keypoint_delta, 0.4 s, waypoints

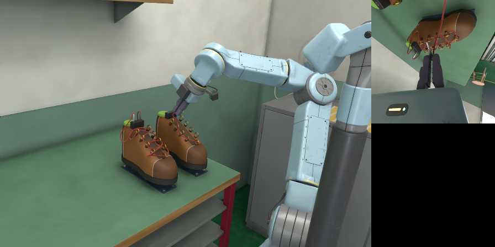R -8 314 937, -47 86 19, 57 46 -68, 5. Base. Camera 563, 2 36 93, 100 -5 0

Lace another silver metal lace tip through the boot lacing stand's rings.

R521581529482494470480491479 B500500500
